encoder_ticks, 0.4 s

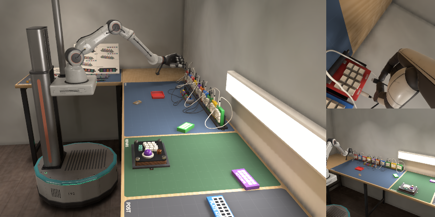R joints -20 51 84 18 -42 -78, 919 250 144, 91 -36 -19, 37 93 0, 0, tips 24 52 155, 26 78 157, 9 64 89, -14 62 79, -31 59 72. Torso joints 498. Base. Camera 420 -2109 659, 12 93 -35, 99 -13 1
1816,2627,3004,2257,1566,1164,0,24,52,155,26,78,157,9,64,89,-14,62,79,-31,59,72,498,0,0,2048

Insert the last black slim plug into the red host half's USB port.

1899,2640,2994,1869,1497,1483,0,29,83,135,32,50,138,9,64,88,-14,62,79,-31,60,72,498,0,0,2048
